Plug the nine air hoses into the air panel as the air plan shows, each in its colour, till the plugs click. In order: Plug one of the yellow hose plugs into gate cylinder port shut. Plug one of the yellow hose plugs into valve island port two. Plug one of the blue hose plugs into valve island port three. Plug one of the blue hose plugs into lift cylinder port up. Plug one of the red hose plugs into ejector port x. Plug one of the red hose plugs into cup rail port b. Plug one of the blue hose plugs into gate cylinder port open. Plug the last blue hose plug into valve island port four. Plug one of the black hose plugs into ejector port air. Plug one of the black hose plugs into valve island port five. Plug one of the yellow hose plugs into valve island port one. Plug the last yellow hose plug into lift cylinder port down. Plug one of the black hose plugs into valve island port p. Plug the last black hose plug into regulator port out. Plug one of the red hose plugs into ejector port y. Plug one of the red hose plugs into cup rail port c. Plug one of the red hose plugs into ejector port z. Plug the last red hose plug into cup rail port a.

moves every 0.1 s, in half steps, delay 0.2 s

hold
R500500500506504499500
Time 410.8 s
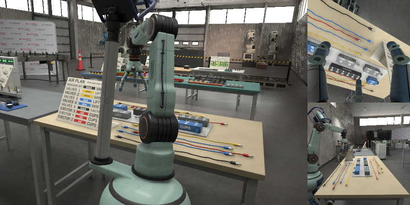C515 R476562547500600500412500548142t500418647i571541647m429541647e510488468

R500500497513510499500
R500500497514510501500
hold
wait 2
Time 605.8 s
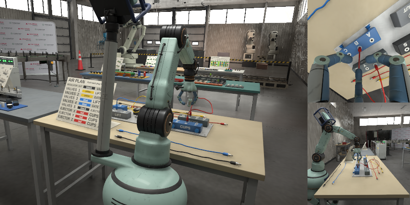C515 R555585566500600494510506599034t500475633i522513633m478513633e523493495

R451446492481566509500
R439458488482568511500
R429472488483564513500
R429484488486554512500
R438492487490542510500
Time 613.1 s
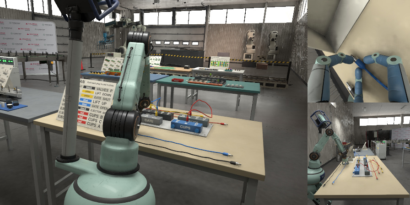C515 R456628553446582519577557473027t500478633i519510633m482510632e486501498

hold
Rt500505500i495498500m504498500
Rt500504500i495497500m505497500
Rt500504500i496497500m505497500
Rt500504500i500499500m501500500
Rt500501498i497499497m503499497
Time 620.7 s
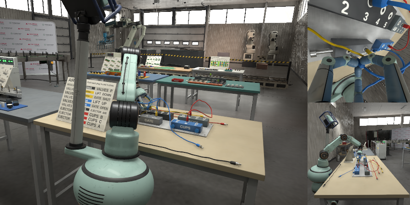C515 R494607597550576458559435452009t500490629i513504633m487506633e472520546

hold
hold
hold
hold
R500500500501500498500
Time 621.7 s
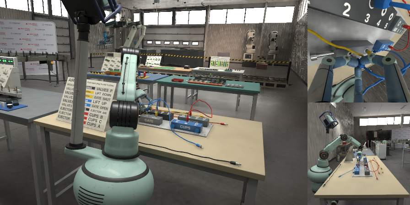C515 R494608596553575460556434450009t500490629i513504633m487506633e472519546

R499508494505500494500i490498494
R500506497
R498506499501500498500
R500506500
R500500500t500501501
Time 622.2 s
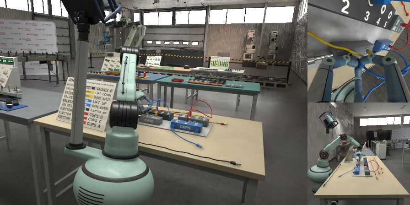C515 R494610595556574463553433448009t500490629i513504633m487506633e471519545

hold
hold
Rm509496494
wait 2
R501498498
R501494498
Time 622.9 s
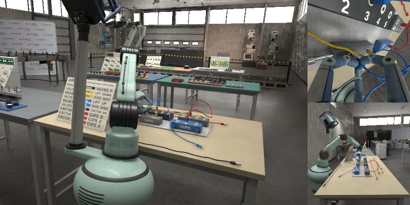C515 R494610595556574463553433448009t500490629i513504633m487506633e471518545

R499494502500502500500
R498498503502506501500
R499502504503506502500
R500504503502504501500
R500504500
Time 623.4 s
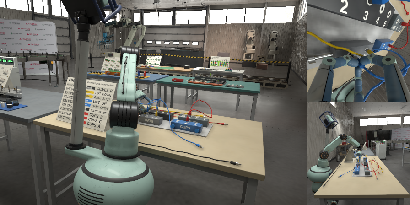C515 R494609596555574462552434446009t500490630i513504633m487506633e471518545

R500506500
R500506500
R500500500
Rt500501500
hold
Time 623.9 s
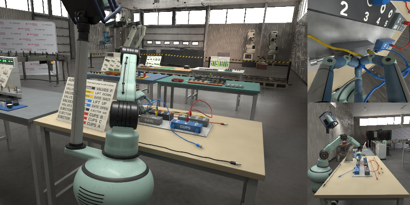C515 R494610596554575461552434445009t500491630i513504633m487506633e471519546

hold
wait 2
R500494500
R500490500
R496492502
R492498504
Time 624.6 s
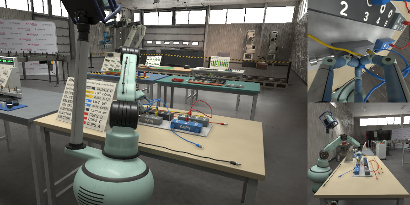C515 R494609596554575461552434445009t500490630i513504633m487506633e471519546

R491500506
R493498507
hold
hold
hold
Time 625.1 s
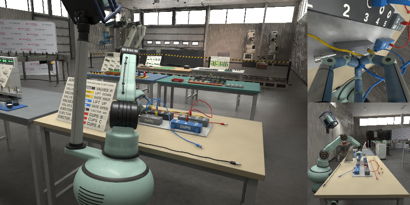C515 R492608597554575461552434445009t500490630i513504633m487506633e470519546

hold
R501502498
R504504498499502502500
R506504499499504502500
R506504499499506502500
R504504498
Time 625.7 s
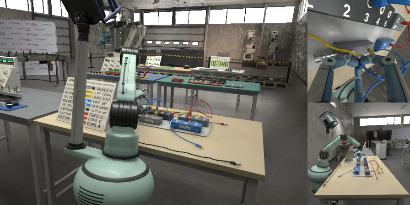C515 R493609597553575461552434445009t500490630i513504633m487506633e471520546

hold
R503504500
R502504501
R500504500
R500504500
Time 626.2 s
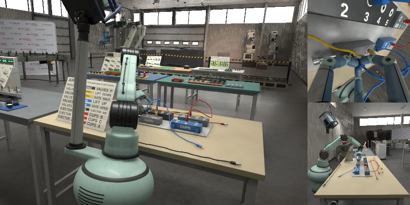C515 R494610596552575459551434444009t500490630i513504633m487506633e471521547

R500506500
R500508500
R500500500
hold
hold
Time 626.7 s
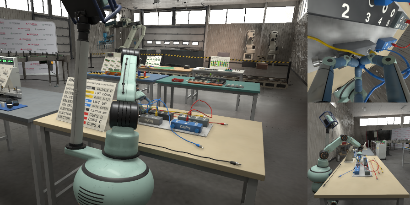C515 R494611596552575459551434444009t500491630i513504633m487506633e471521547

R500500500
hold
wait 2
R499500502
R498502503
R499504502
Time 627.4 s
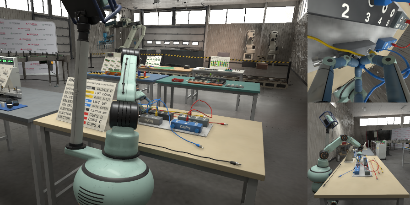C515 R494611597552575459551434444009t500490630i513504633m487506633e471521547

R500506500
R500508500
R500510500
R500510500t500501500
R500510500
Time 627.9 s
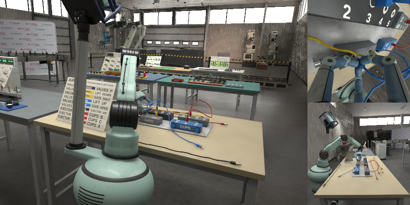C515 R493611597552575459551434444009t500491629i513504633m487507633e471521548

R500510500
R500510500
hold
hold
R500500500
hold
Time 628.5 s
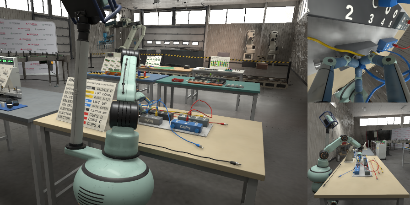C515 R493613597552575459551434444009t500491629i513505633m487507633e471522548

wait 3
R500502500t500500501i491498495m508496495
R500504500t500496502i496501497m504499497
Rt500490503i502504499m498502499
Rt500489503i504506500m495504500
Rt500491502i505506500m494504500
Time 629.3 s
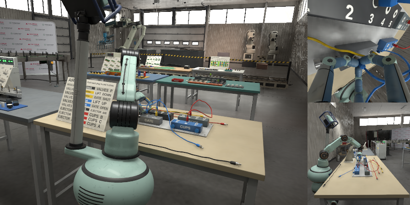C515 R493613597552575459551434444012t500488631i514505632m487507632e471522548

Rt500491502i505505500
R500504500499500502500t500491503m498501500
Rt500491503
R499506502t500490504
R499506502i500501501
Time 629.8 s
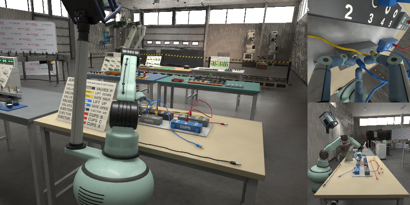C515 R493612597551576459552435444024t500483630i519511632m482511632e471521548

R499504502504500505500t500490505m501500500
R500504500515500521500t500489505
R505502496525500533500t500491504
R506496495530502537500t500496502i499499500
R505492496530502537500t500503499
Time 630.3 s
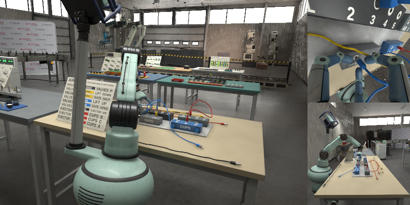C515 R493613597540586468560450438031t500473635i519512633m482511632e475515542

R502494497529500538500t500507498i499499500
R505494496529500538500t500507498i499499500
R506494495529500538500
R505494496524500532500t500502499
R503496500513500517500
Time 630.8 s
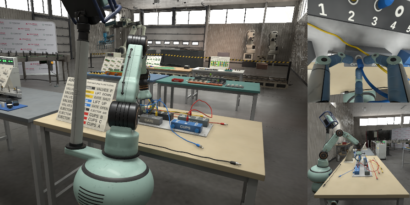C515 R493612597506600494570491429025t500479633i518510632m482511632e483502528

hold
Ri500501501
hold
hold
Rt500505500i495498500m504497500
hold
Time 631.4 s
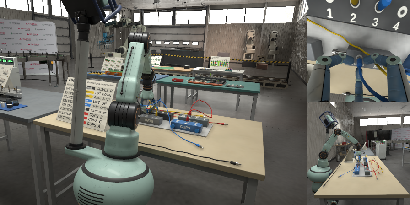C515 R493611597499600500571500429025t500480632i518510633m482511632e485501525

Ri495497499m504497500
Rt500504500i495497499m504497500
Rt500504500i495497500m504497500
Rt500504500i500501500m500501500
Rt500504500i501501500m500501500
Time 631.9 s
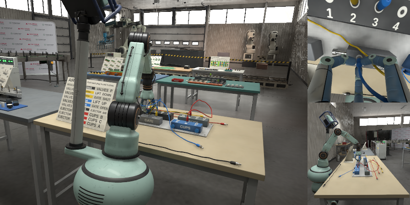C515 R493611597499600500571500429012t500486633i512506633m487507633e485501525

Rt500504497i492496495m508496495
Rt500508493i485492489m515491489
Rt500513490i479488483m521488483
hold
Rt500512491
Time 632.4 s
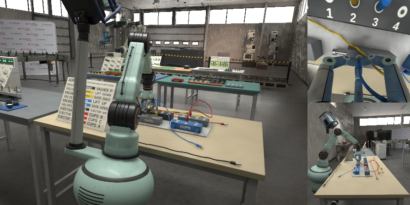C515 R493611597499600500571500429009t500489632i511505632m488506632e485501525

R500502500
R500506500t500513490
R500510500
R499514502
R497518500
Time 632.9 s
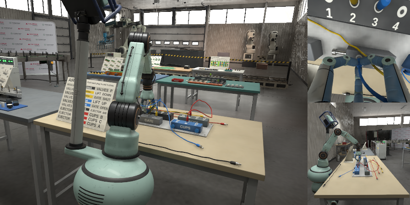C515 R494611597499600500571500429009t500489631i511506632m488506633e485501525

R498522499
R500524500
R500526500
R500522500
hold
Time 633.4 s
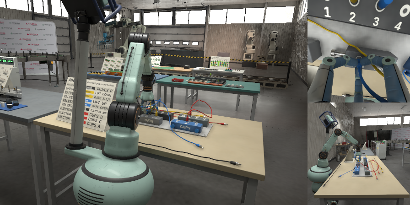C515 R493613597499600500571500429009t500489631i511506632m488507632e485501526

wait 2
R499520502t500511493i481490486m519490486
R499518502t500502497i491496493m509495493
R500514500t500491501i504503499m497503499
R500512500t500486502i510507501m491506501
R499506502t500486503i511508502m490507502
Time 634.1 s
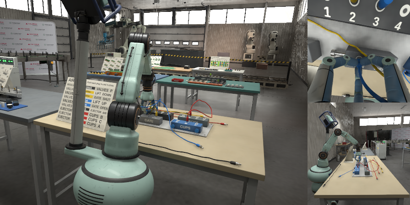C515 R493613597500600500571500429009t500489630i511505631m487506631e485501526

R498496499t500492501i511507502m491506502
R500478497t500498500i508505501m497502501
R500460500
R500438500m501499500
R500418500i500501500
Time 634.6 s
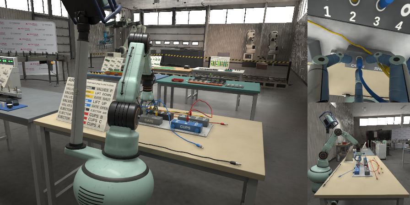C515 R493611597499600500571500429037t500475633i524514633m478513633e485500524

R504400495502494501500i499500500
R510384490502482504500i496498500
R524388470503462507500
R540400452506444509500i497498500
R554426436506432512500m499503500
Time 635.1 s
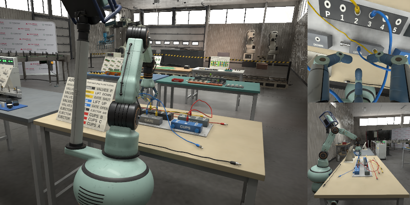C515 R495585595497600502577503437035t500475633i524514633m479511633e484493511

R572446418502426514500m495511502
R585458403500424517500m488519505
R583470407499422522500m488516504
R562498431495426516500m496503501
R556506439494426515500m500498500
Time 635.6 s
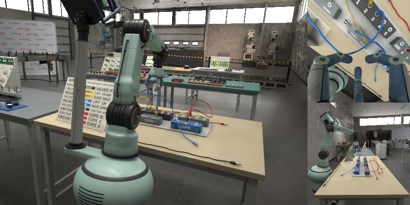C515 R510570576486599502599515493033t500475633i522513633m480513633e485488499

R558506433494428515500
R560504430492428514500
R557502435490430510500
R553504437489430509500
R554504436486430509500
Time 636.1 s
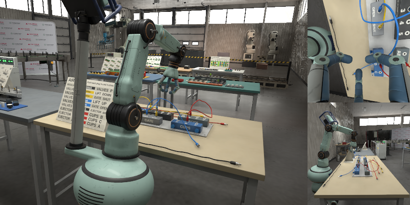C515 R525570558477596484579528555034t500475633i522513633m478513633e490490501

R557502435485430507500
R557508435485428507500
R555514434485428504500
R555526431483428503500
R552538432483430500500
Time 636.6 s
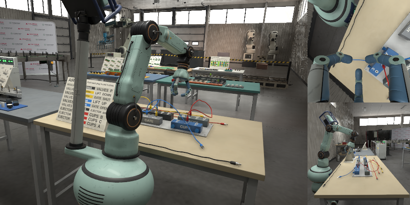C515 R540571540488591461527540587034t500475633i522513633m478513633e492490501

R550558435484428498500
R545576441486428495500
R536596450486430492500
R528610458487438493500
R523616465492460494500
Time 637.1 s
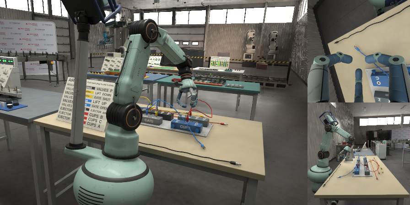C515 R555586522519585451470552580034t500475633i522513633m478513633e491489499

R521616471497480498500
R518606476
R514588478
R509566481
R505544489
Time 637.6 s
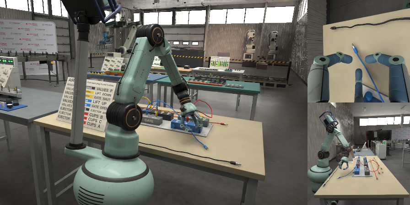C515 R561615514533582453452558566034t500475633i522513633m478513633e502496509

R504524495
R501508498
hold
hold
hold
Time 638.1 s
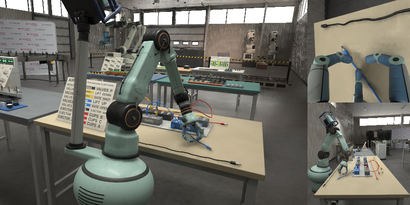C515 R562623512533582453452557567034t500475633i522513633m478513633e505499511

hold
hold
hold
R500482500
R500462500
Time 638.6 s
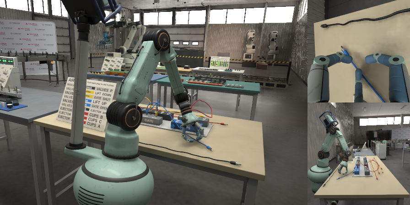C515 R562623512533582453452557567034t500475633i522513633m478513633e505499511

R500442500
R500424500
R506406502500506500500
R515402503500514500500
R536440504500522500500
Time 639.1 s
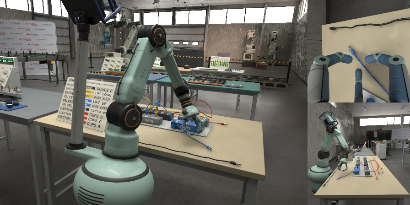C515 R562608512533582453453557567034t500475633i522513633m478513633e496492502

R553496502498526499500
R549552491497524500500
R532588479500518500500
R518590476501510498500
R509576477
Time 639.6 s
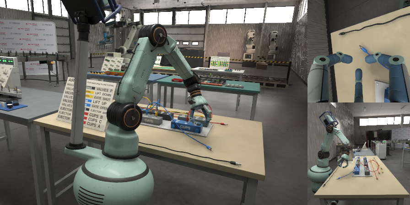C515 R572605511523582448467557575034t500475633i522513633m478513633e507497507

R507558483
R504542488
R502522494
hold
hold
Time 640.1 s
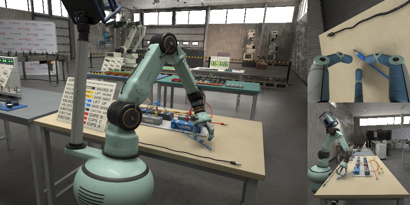C515 R575622506522582447469557576034t500475633i522513633m478513633e514503511

hold
R500500500t500501500i498499499m502499499
R501504496t500506497i491495495m509495495
R502506494t500502499i497498498m503498498
R503508492499498502500t500507497i491495495m509495495
R503506492t500500501i499500501m501500501
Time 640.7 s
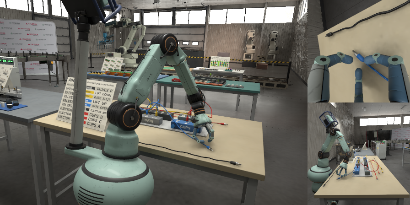C515 R575623505522582447469557576024t500479631i516510630m483510630e515503511

R503506492t500505498i493496497m507496497
R503506492t500498502i505503504m495503504
R503506492t500498502
R502508494
R502508494
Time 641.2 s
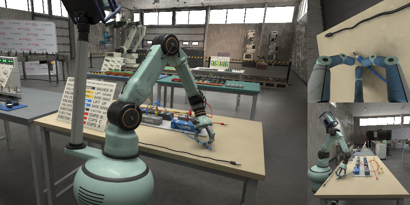C515 R576625503522582447468557576022t500480632i516509631m484509631e516504511

R502508494
R501510496
R500510500
R499510502
R500510500
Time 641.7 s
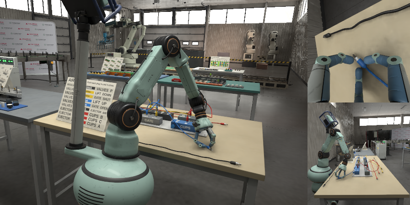C515 R576627502522582447468557576027t500479633i518511633m481511633e518505512

R500512500
R500508500
R500498500
R501498498m500501501
hold
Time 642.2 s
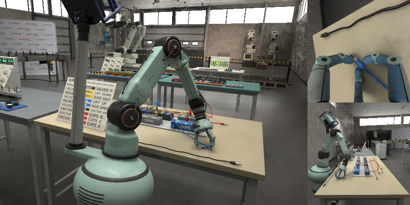C515 R576628502522582447468557576026t500479633i518510632m481510632e518506512

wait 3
Rt500505500i496498500m505498500
hold
Rt500505500i496497500m505497500
Rt500504500i496497500m505497500
Rt500504500i496497500m505497500
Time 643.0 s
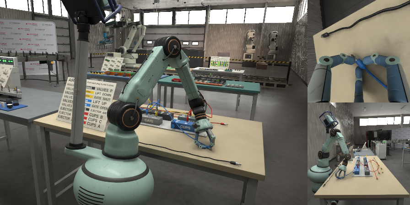C515 R576628502522582447468557576018t500483633i515509633m486509633e518506512

Rt500504500i498499500m501499499
Rt500500499i498500499m502499498
Rt500501498i495498497m505498496
R500502500t500503497i493497495m507497495
Ri493497495m508496495
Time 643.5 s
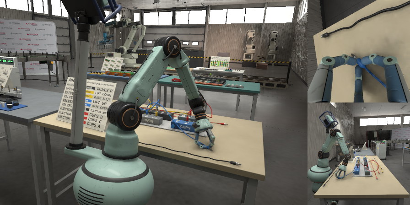C515 R576628502522582447468557576013t500486632i514507633m487507633e518506512

Rt500503498i492497495
R500502500t500502499m509497495
hold
R500502500
Ri491497494m509497494
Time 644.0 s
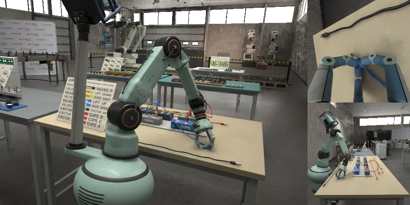C515 R576629502522582447468557576010t500489630i514506633m488505633e519506512

R500502500t500500501
Ri491498494
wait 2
R500504500
hold
R500502500
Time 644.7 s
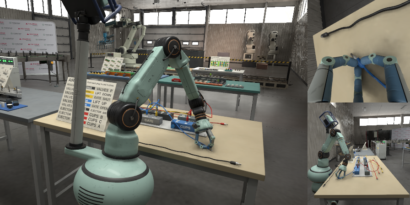C515 R576629502522582447468557576010t500489629i514506633m488505633e519506512

Rm510499494
hold
hold
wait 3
R497488508
R493474517t500500502i490499494m511499493
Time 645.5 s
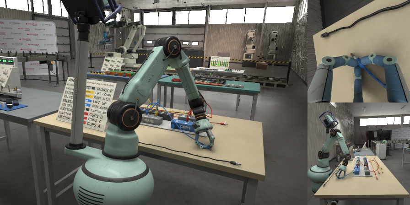C515 R576629502522582447468557576010t500489629i514506632m488505633e519506512

R487456528
R482440539
R481422550
R478412558
R475406561
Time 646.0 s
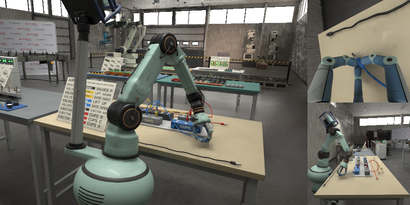C515 R573617510522582447468557576011t500489631i514506633m488505633e510500510

R475404561499498502500
R474404560506494505500
R474408560516492509500
R470410565522488511500t500499501
R467418573527484514500
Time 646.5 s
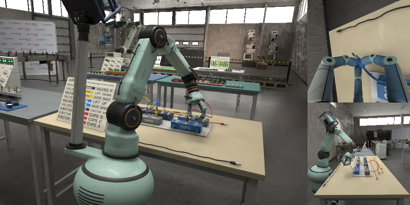C515 R566592526522584451465554577011t500489631i514506633m488505633e497493505

R464430580530480517500
R459442587532480521500i490498495
R455460593532478523500
R454474598534478525500
R453488599534478527500i490498494
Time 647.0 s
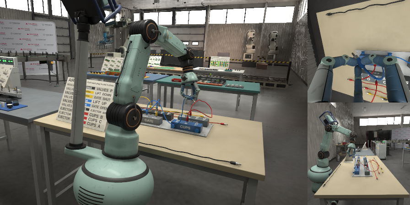C515 R555572549514597479445526580011t500488631i514506633m488505633e491489500

R452496601533476529500
R449500604535474530500
R450504602534476532500
R450504602530478534500
R453504602527478534500
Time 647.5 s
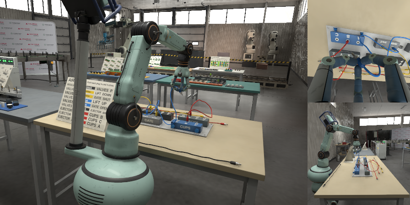C515 R541570577490599509427486567011t500488631i514506633m488505633e494492506

R452510604525478533500
R452520601524480532500
R454542595521480532500
R461566585518482530500
R473590562516486526500
